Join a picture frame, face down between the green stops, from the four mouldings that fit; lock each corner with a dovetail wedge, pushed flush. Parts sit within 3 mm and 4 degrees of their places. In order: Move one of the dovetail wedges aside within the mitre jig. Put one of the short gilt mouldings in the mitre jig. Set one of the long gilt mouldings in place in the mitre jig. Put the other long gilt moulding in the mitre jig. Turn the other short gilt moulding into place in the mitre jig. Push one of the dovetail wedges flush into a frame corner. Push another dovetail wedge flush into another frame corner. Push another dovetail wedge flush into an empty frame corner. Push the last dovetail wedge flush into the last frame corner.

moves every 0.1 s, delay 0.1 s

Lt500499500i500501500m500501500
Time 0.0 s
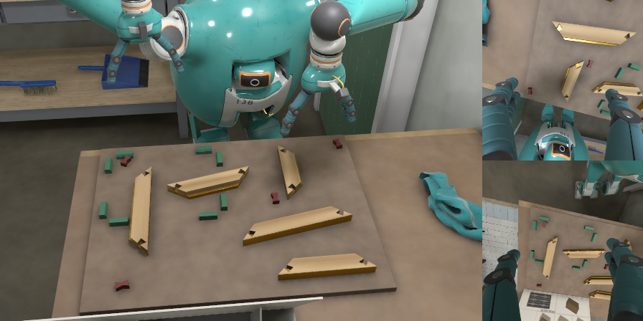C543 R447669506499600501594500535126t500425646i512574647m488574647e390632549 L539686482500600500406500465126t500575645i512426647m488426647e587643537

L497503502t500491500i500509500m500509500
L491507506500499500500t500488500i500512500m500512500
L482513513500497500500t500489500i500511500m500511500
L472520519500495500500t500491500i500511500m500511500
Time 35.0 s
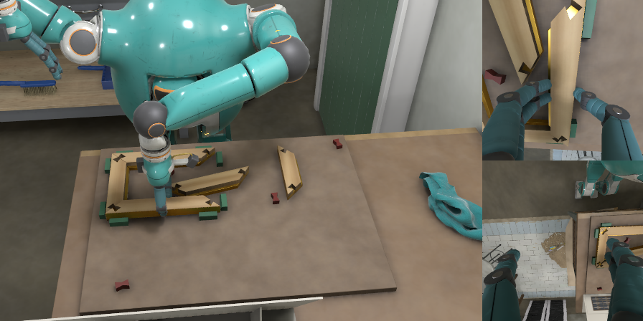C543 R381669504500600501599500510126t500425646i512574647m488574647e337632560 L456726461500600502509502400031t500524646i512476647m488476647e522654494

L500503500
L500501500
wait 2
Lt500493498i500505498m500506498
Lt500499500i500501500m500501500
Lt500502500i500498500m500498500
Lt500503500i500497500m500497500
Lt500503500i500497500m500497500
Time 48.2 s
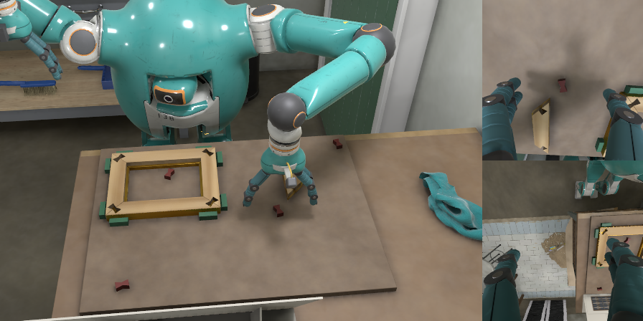C543 R381669504500600501599500510126t500425646i512574647m488574647e337632560 L519719458500600500401500489120t500569646i512432647m488432647e570658514

L500506505500487500500t500493500i500511500m500511500
L500506504500489500500t500494500i500511500m500511500
L500504503500492500500t500494500i500511500m500511500
Lt500494500i500511499m500511499
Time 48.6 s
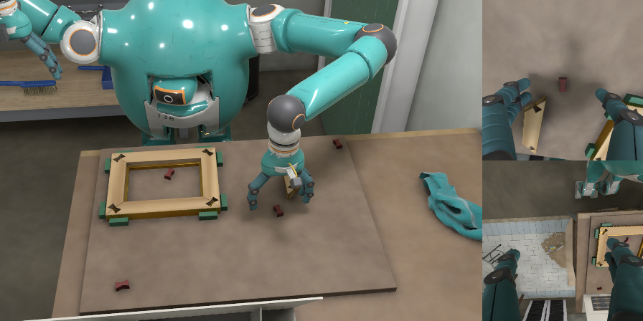C543 R381669504500600501599500510126t500425646i512574647m488574647e337632560 L520722460500600500404500471094t500558646i512447647m488447647e571659514

Lt500493500i500511495m500511495
Lt500492499i500511490m500512490
Lt500491499i500513485m500513485
Lt500491496i500511488m500511488
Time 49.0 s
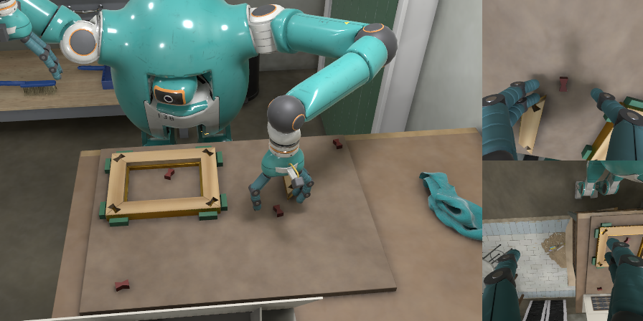C543 R381669504500600501599500510126t500425646i512574647m488574647e337632560 L520722460500600500405500469071t500550646i512462640m488462640e571659514

Lt500491493i500511493m500510493
Lt500491489i500510497m500510497
Lt500488487i500506499m500506499
Lt500490491i500505500m500505500
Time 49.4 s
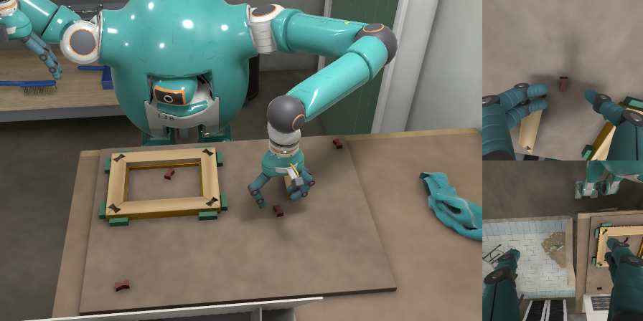C543 R381669504500600501599500510126t500425646i512574647m488574647e337632560 L520722460500600500405500469046t500538637i512475631m488475631e571659514

L500501500t500491495i500505500m500505500
Lt500494498
L500501500t500494499
L500501500t500492500
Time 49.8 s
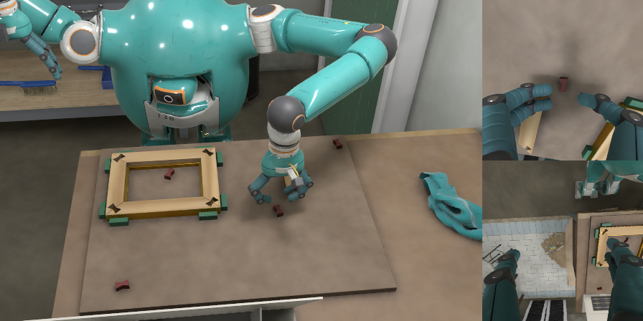C543 R381669504500600501599500510126t500425646i512574647m488574647e337632560 L520723460500600500405500469030t500527629i512480631m488480631e571659514

Lt500496500
L500501500t500500501
L500502500t500501500i500501500m500501500
Lt500498498i500503499m500503499
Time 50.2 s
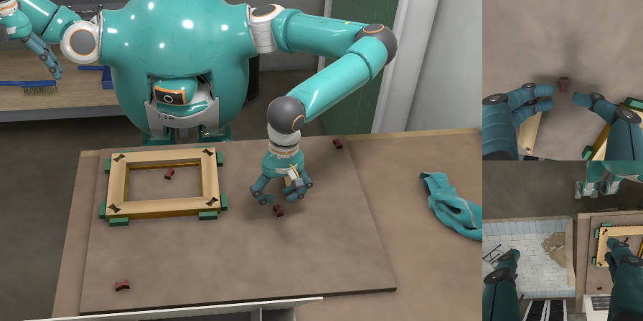C543 R381669504500600501599500510126t500425646i512574647m488574647e337632560 L520723460500600500405500469025t500523630i512481631m488481630e571659514

L500504500t500499499i500501500m500501500
L500511500t500498500i500499500
L500517500m500499501
L500518500i500499500
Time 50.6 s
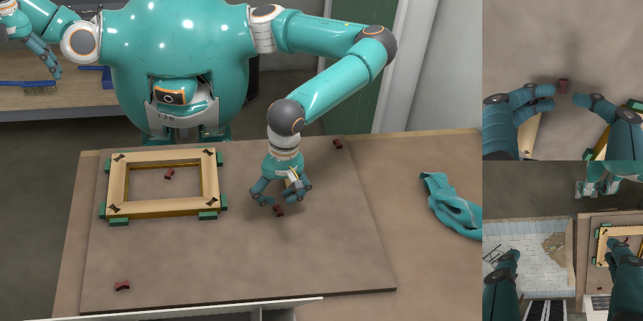C543 R381669504500600501599500510126t500425646i512574647m488574647e337632560 L519726460500600500405500469023t500521629i512482630m488482630e571661514

L500515500t500495500i500505500m500505500e499502498
L500509500t500495500i500505500
L500503500t500495500m500505500
Lt500496500i500505500m500505500
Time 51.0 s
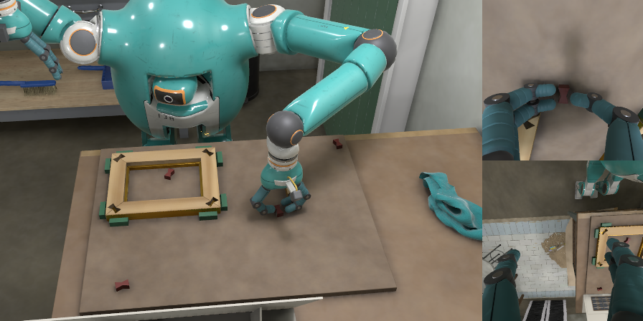C543 R381669504500600501599500510126t500425646i512574647m488574647e337632560 L519732460500600500405500469015t500517629i512485630m488486630e571662513

Lt500497500i500505500m500505500
Lt500497500i500505500m500505500
Lt500496500i500505500m500505500
Lt500500499i500500499m500501499
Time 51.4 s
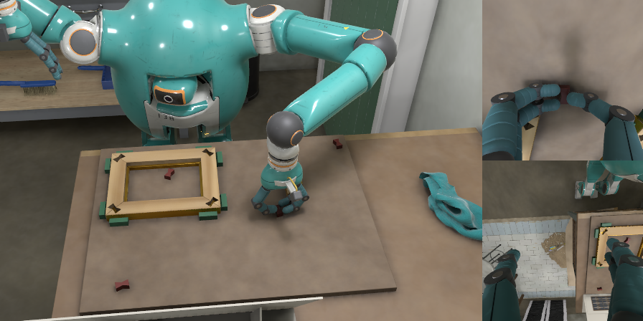C543 R381669504500600501599500510126t500425646i512574647m488574647e337632560 L519732460500600500405500469008t500514630i512489631m488490631e571662514

Lt500497497i500502498m500502498
Lt500495495i500504497m500503497
Lt500494496m500504498
L500498500t500493497i500506498m500505498
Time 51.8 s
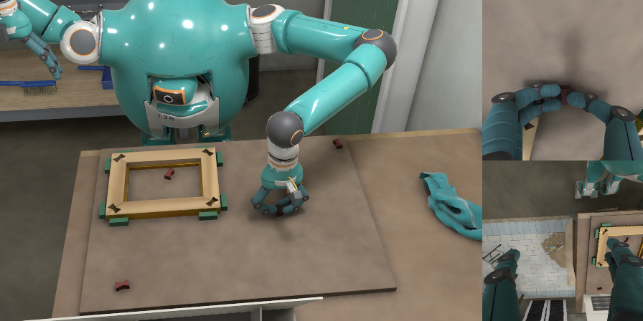C543 R381669504500600501599500510126t500425646i512574647m488574647e337632560 L520732460500600500405500469008t500514629i512489630m488490630e571662514

L500492500
L499484502500499500500t500493496
L494474507500497500500
L487472514500495501500
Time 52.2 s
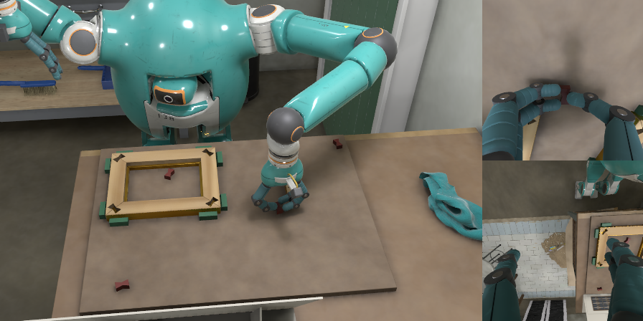C543 R381669504500600501599500510126t500425646i512574647m488574647e337632560 L519727461500600500405500468008t500514630i512489631m488491631e571659514

L477484525500492501500
L470497533500489500500
L466503537500488500500
L466503537500488501500e492492496
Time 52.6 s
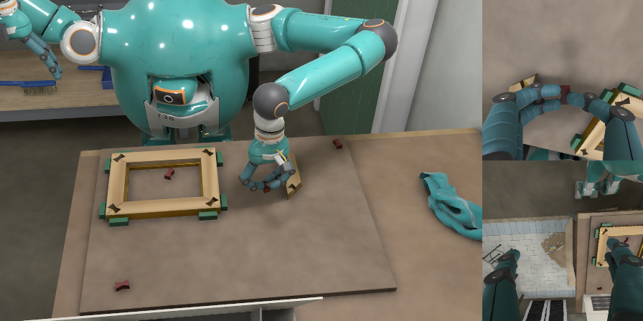C543 R381669504500600501599500510126t500425646i512574647m488574647e337632560 L511721470499600500409499458008t500514630i512489631m488491631e571657515

L466503537500488501500e489491494
L467503537501487501500e485492491
L467504537501487501500e483493489
L467503535500488501500
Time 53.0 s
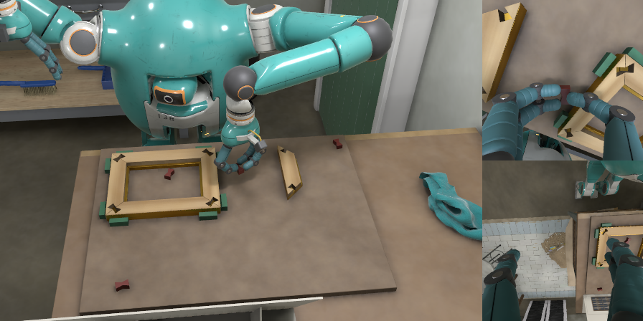C543 R381669504500600501599500510126t500425646i512574647m488574647e337632560 L494723488499600499420499440008t500514630i512489631m488491631e565652511

L468504535500488501500
L471503531500489501500
L480502522501492501500
L488501513501495501500
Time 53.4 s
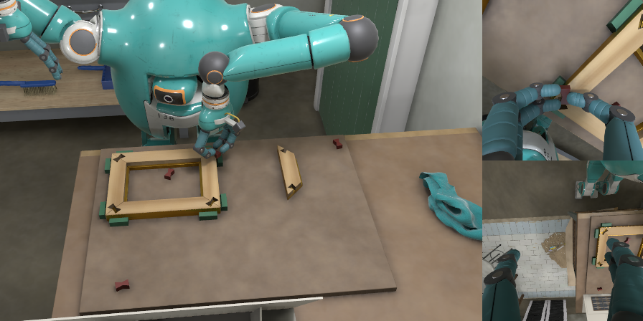C543 R381669504500600501599500510126t500425646i512574647m488574647e337632560 L481724503498600499431498428008t500514630i512489631m488491631e555650506

L495500506
hold
hold
hold
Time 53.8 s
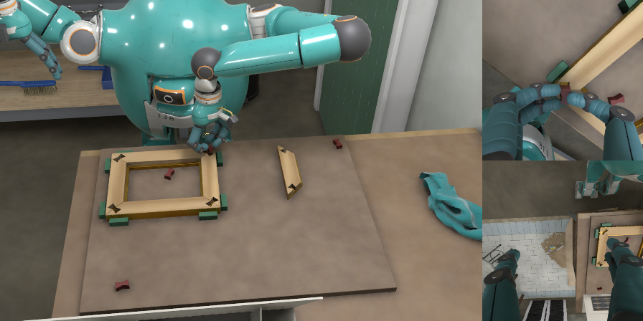C543 R381669504500600501599500510126t500425646i512574647m488574647e337632560 L479724505497600499433498426008t500514630i512489631m488491631e554649505

L500502500
L500503500499501499500
L500504500
L500504499499501500500
L500505499
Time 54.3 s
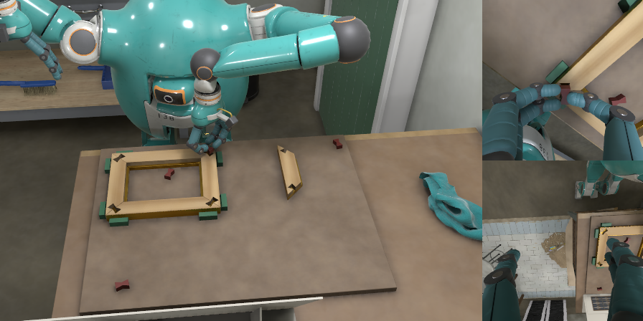C543 R381669504500600501599500510126t500425646i512574647m488574647e337632560 L479725505498600498432498427008t500514630i512489631m488491631e554650505

L500504500
L500504501
L500504500
L500504500
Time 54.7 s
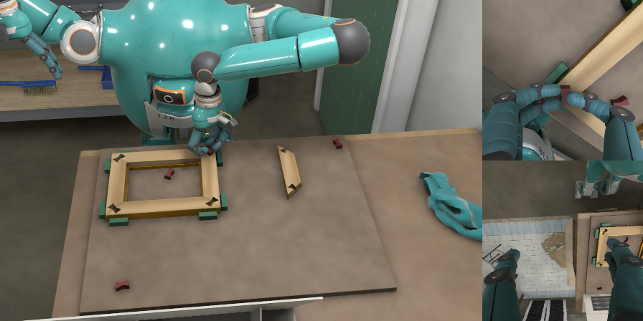C543 R381669504500600501599500510126t500425646i512574647m488574647e337632560 L479727505498600498432497427008t500514630i512489631m488491631e553651504

hold
L500500500
hold
Li500505497m500504498
Lt500497498i500502499m500502499
Lt500501500i500499500m500499500
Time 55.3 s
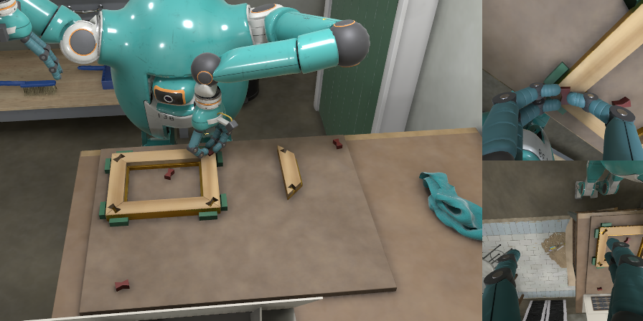C543 R381669504500600501599500510126t500425646i512574647m488574647e337632560 L479728505498600498432497427008t500514630i512489631m488490631e553651504

Lt500502500i500498500m500498500
Lt500504500i500497500m500496500
Lt500503500i500496500m500494500
Lt500501500
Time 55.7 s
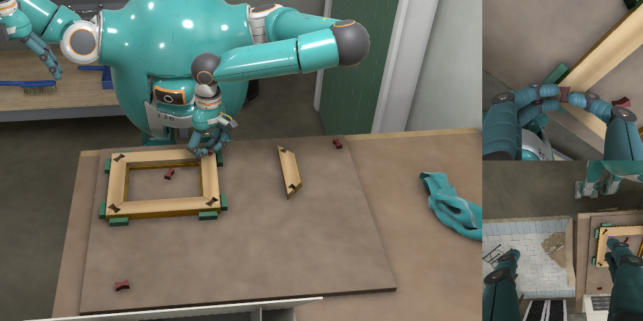C543 R381669504500600501599500510126t500425646i512574647m488574647e337632560 L479728505498600498432497427013t500517630i512487631m488487631e553651504

Lm500497500
hold
L499497499500500499500t500504500i500494500m500495500
L497493497501500499500i500495500
L494495494e492494499
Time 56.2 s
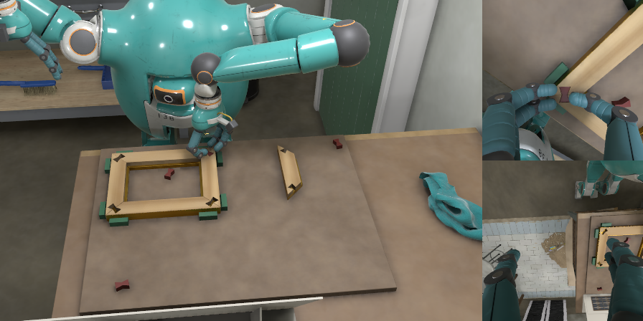C543 R381669504500600501599500510126t500425646i512574647m488574647e337632560 L479727505499600498432498427019t500519630i512483631m488483631e553651504

L491502491501500499500e488497495
L492506492501500499500e489504493
L496508496501500499500
L499506499
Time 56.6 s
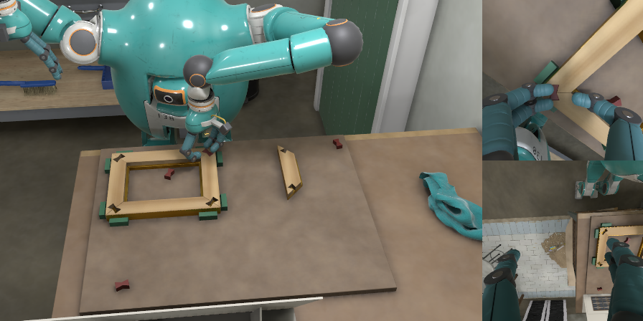C543 R381670504500600501599500510126t500425646i512574647m488574647e337632560 L476728502500600500432500427024t500521630i512480631m488480631e549651502

L500503500
Lt500501500i500499500
hold
hold
L501497500
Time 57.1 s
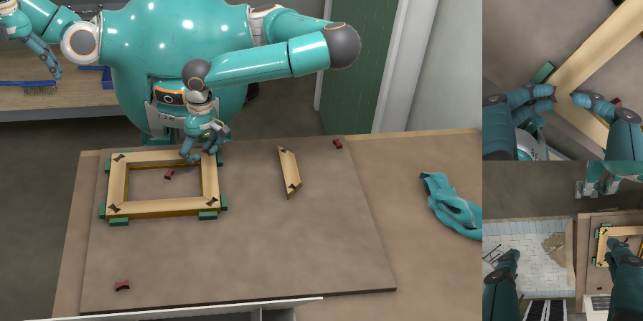C543 R381669504500600501599500510126t500425646i512574647m488574647e337632560 L476728501500600500432500427024t500521629i512480630m488480630e548651502

L501490500m500499501
L511484499500502500500
L526484498500505500500
L540490497500507500500
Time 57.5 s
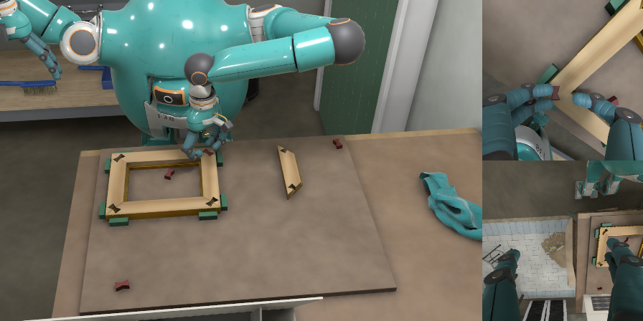C543 R381669504500600501599500510126t500425646i512574647m488574647e337632560 L481723501500600500429500429026t500522630i512479630m488479631e554650506

L548497496500508500500e544504530
L551501496501509500500e543506534
L551502496500509500500e541508537
L551502499500509500500e539508541
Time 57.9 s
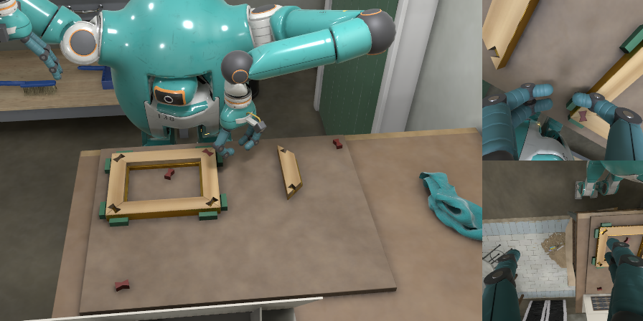C543 R381669504500600501599500510126t500425646i512574647m488574647e337632560 L502722499500600500421500439026t500522630i512479630m488479631e574652520

L551502502500510499500
L551502504500510499500
L551501507500510499500
L550501511500509500500
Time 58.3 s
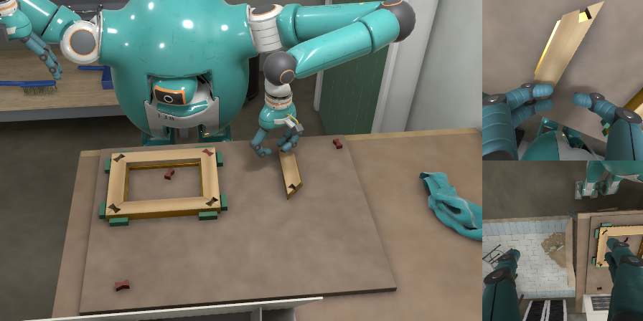C543 R381669504500600501599500510126t500425646i512574647m488574647e337632560 L524723501500600500413500451026t500522630i512479630m488479631e587656540

L549502514500509500500
L548502517500510499500
L546501520500510499500
L543501522500509500500
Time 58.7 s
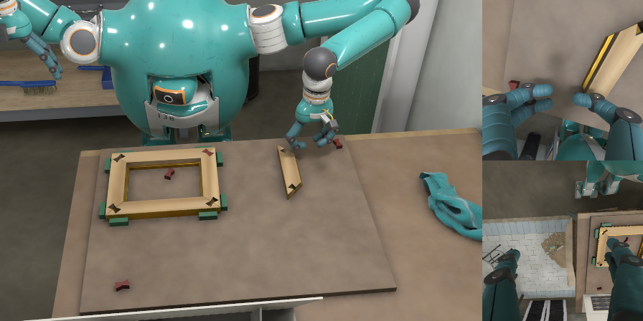C543 R381669504500600501599500510126t500425646i512574647m488574647e337632560 L545724508500600500407500464026t500522630i512479630m488479631e594658565

L541501524500508500500e501507553
L532501520500507500500e498506540
L521501513500505500500e497503525
L511500507501503499500e499501512
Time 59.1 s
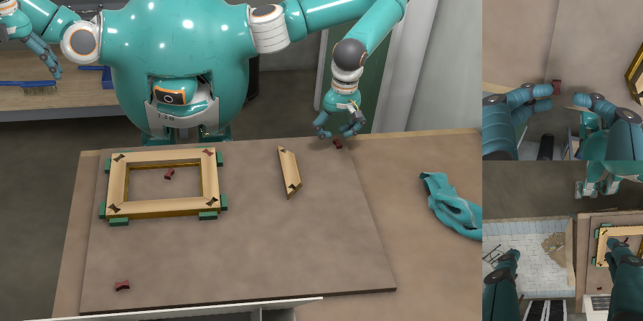C543 R381669504500600501599500510126t500425646i512574647m488574647e337632560 L559724516499600500404499473026t500522630i512479630m488479631e593660583

L504500502
hold
hold
L500507500500499500500
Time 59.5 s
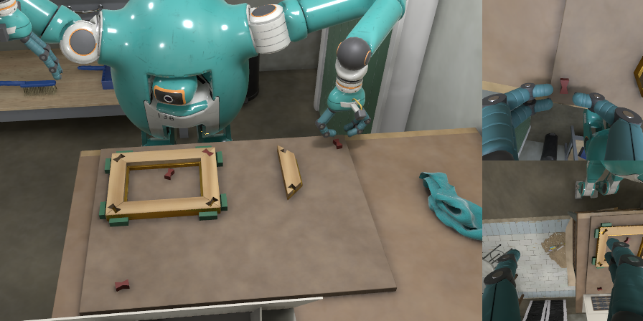C543 R381669504500600501599500510126t500425646i512574647m488574647e337632560 L560724517500600501403500474026t500522630i512479630m488479631e593661583

L500513500
L500516500
L500515499t500495500i500504500m500505500
L499511500i500505500
